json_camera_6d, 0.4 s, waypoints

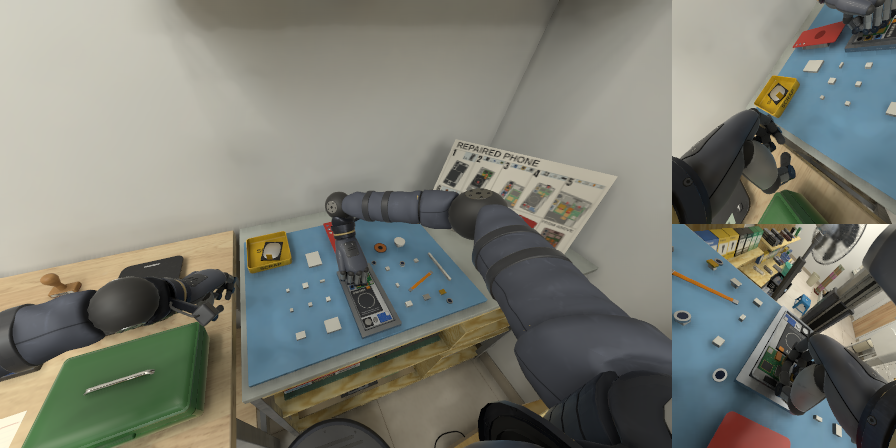R 58 160 647, 1 76 65, 33 62 -72, 0, tips 18 40 105, 20 51 106, 7 43 72, -10 40 63, -21 39 57. L -258 187 519, 0 73 68, -20 67 -72, 6, tips 18 -32 106, 18 -61 108, 7 -43 74, -10 -40 66, -21 -39 59. Base. Camera 1459, 0 -74 -68
{"right": {"position": [0.058, 0.160, 0.647], "rotation": [0.944, -0.224, 0.243, 0.330, 0.615, -0.716], "gripper": 0.000, "thumb": [0.018, 0.040, 0.105], "index": [0.020, 0.051, 0.106], "middle": [0.007, 0.043, 0.072], "ring": [-0.010, 0.040, 0.063], "little": [-0.021, 0.039, 0.057]}, "left": {"position": [-0.258, 0.187, 0.519], "rotation": [0.979, 0.137, -0.148, -0.202, 0.667, -0.718], "gripper": 0.006, "thumb": [0.018, -0.032, 0.106], "index": [0.018, -0.061, 0.108], "middle": [0.007, -0.043, 0.074], "ring": [-0.010, -0.040, 0.066], "little": [-0.021, -0.039, 0.059]}, "base": [0.000, 0.000, 0.000]}

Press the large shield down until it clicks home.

{"right": {"position": [0.059, 0.163, 0.651], "rotation": [0.944, -0.223, 0.245, 0.331, 0.613, -0.717], "gripper": 0.000, "thumb": [0.018, 0.042, 0.105], "index": [0.020, 0.048, 0.106], "middle": [0.007, 0.043, 0.067], "ring": [-0.010, 0.040, 0.060], "little": [-0.021, 0.039, 0.054]}, "left": {"position": [-0.258, 0.186, 0.521], "rotation": [0.979, 0.137, -0.148, -0.202, 0.665, -0.719], "gripper": 0.006, "thumb": [0.018, -0.032, 0.106], "index": [0.018, -0.061, 0.108], "middle": [0.007, -0.044, 0.073], "ring": [-0.010, -0.040, 0.065], "little": [-0.021, -0.039, 0.060]}, "base": [0.000, 0.000, 0.000]}
